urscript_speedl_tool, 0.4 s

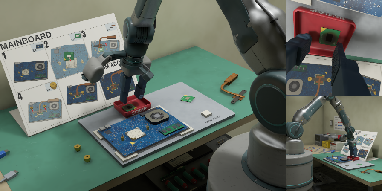R -94 653 1146, -23 96 13, -84 -14 -52, 41. Camera 710, -3 49 87, 100 5 0

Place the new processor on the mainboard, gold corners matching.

speedl(in_tool([0.031, -0.210, -0.049, 0.23, -0.12, 1.08]), a=5)
rq_move(130)
